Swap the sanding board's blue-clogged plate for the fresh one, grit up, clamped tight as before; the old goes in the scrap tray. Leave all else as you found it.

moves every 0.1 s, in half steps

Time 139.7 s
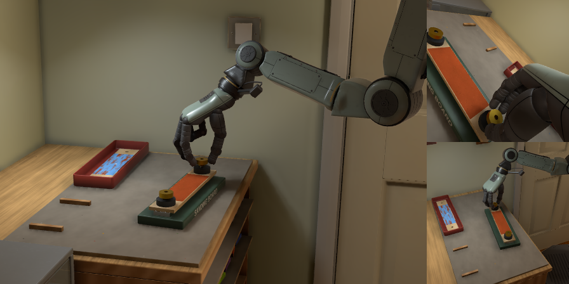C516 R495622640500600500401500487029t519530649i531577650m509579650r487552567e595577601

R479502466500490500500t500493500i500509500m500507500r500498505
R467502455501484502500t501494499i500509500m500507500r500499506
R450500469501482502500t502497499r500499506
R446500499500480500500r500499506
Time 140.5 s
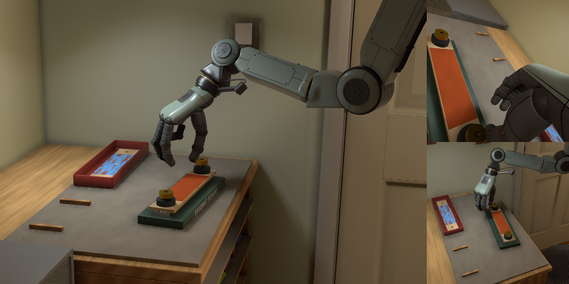C516 R486622642500600500407500462038t519529648i531586650m508587650r487548579e582573609

R564502497500480500500t497492502r500500501
R551500465500480500500
R523502445500482500500t502497501
R493502444499482498500t502501500
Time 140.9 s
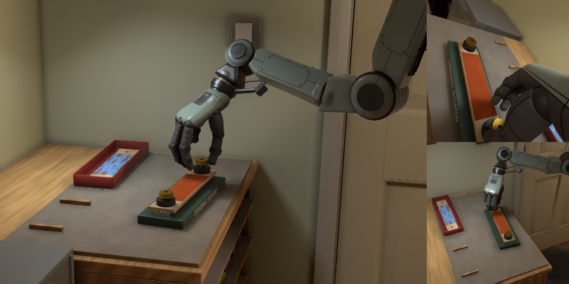C516 R495623636499600500413500451046t517522649i531586650m508587650r487548580e588576606

R466502458499482498500t502503499
R448500485500482500500t502504499
R450500520500482500500
R468498546500482500500t497503500
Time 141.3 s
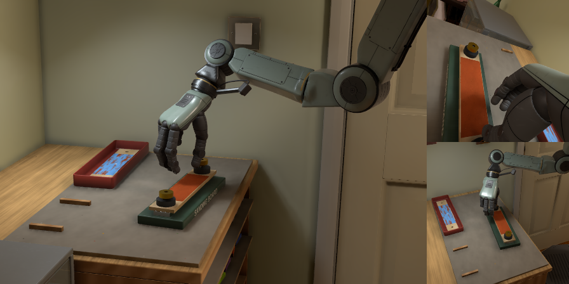C516 R486623631500600500421501439040t523528648i531586650m508587650r487548580e580572609

R505500557498482501500
R537502547498482501500t496496501
R558502518500482500500t498493501
R560500485500482500500t500493501
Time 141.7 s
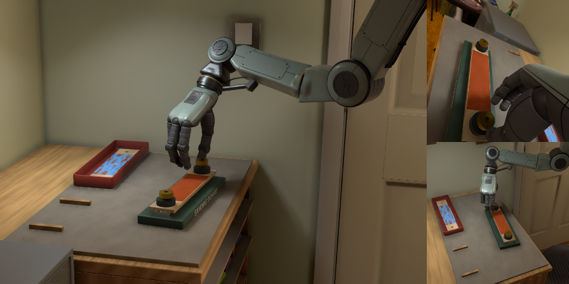C516 R493623639500600500431500427042t515526649i531586650m508587650r487548580e578571614

R544500458500482500500t503495500
R516500445501482497500t504499500
R483502446501482497500t503501500
R457502466500482500500t502503500
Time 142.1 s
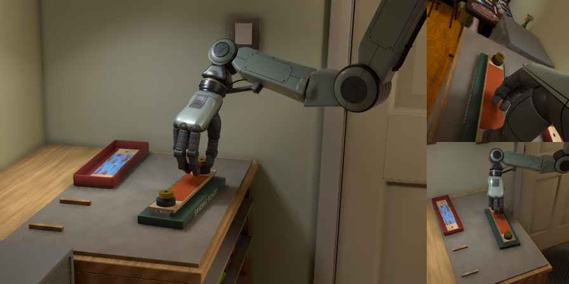C516 R495623629500600501441501419045t519522649i531586650m508587650r487548580e580573610

R447500500498482501500
R455500531498482501500t497503500
R484500555500482500500t495499500
R518500558500482500500t495496500
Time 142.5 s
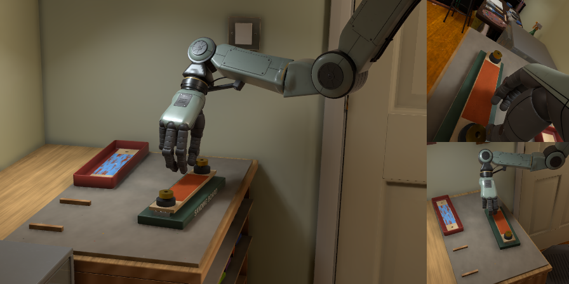C516 R487623635500600500454500411037t519531648i531586650m508587650r487548580e569567616

R549500539500482500500t498493501
R562500509500482500500
R556500476500482500500t503496501
R535500452499482498500t505499500
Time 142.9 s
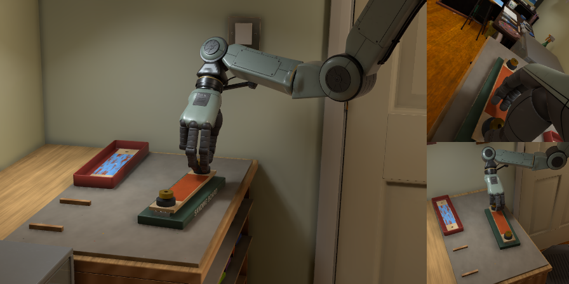C516 R499623635499600500467500406046t517522649i531586650m508587650r487548580e574568616

R502502443499482498500
R471502454502482499500t503503500
R450502481499482498500t500503500
R447500515499482498500t498503500
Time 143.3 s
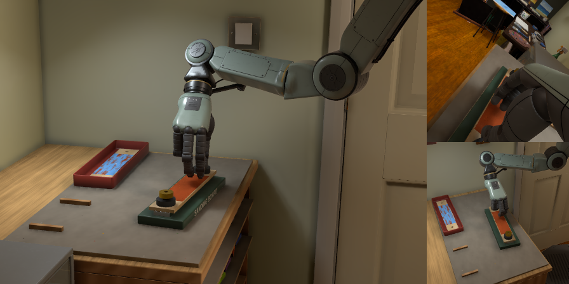C516 R494623626500600500479500402041t524526649i531586650m508587650r487548580e569567614

R466500545500480500500t495500500
R496500561499480503500t495496500
R532500553498482501500t498493500
R545498534500486500500t500493500
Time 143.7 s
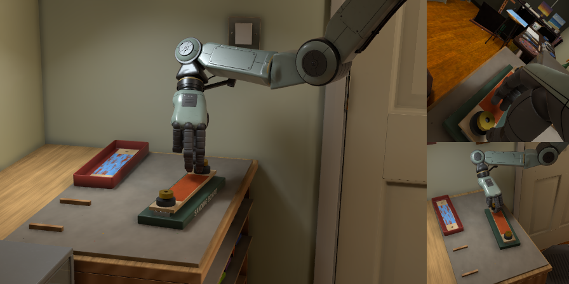C516 R494624637500600499495499400042t515525648i531586650m508587650r487548580e562561621

R531498513t504495500
hold
Rt502501500
Rt501502500
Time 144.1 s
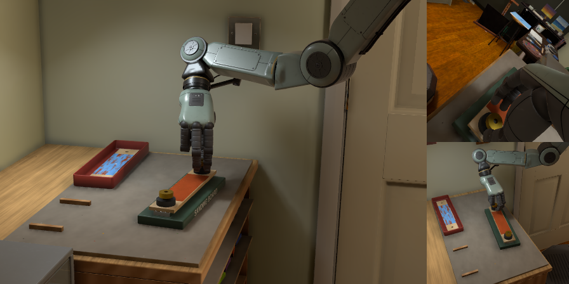C516 R496623638500600500497500400044t519523648i531586650m508587650r487548580e564562621

Rt501503500
R503500501
R519498489
R536498475t500501501
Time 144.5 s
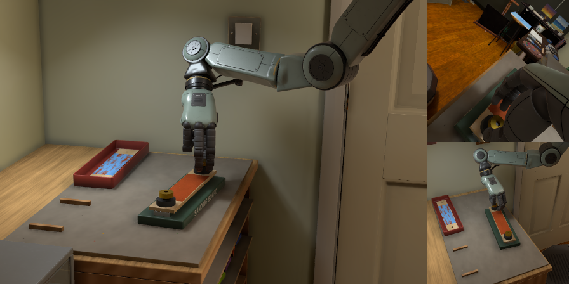C516 R499623637500600500496500400044t519524648i531586650m508587650r487548580e565563620

R527500457
R500500444t500503500
R467500455t500503500
R440502480
